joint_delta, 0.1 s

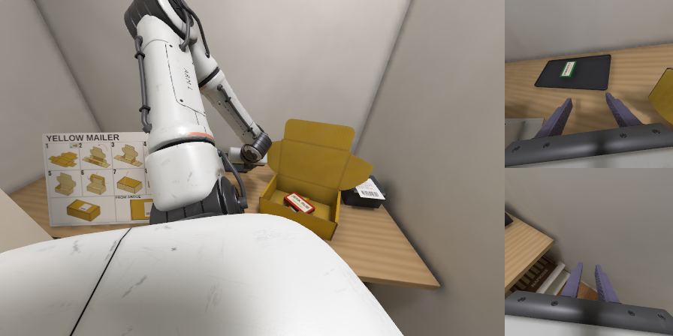R joints 127 16 -109 129 -106 71 -70, 425 -12 1003, 62 10 -78, 12 -99 -3, 30. L joints 14 137 -64 130 56 -58 124, 138 684 935, -16 71 -69, 98 2 -20, 82. Torso joints 324. Base. Head 80 33. Camera 86 88 1314, 15 83 -54, 98 -18 0

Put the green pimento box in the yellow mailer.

R500499500500500500500500 L524530406420517685355500 B500500500
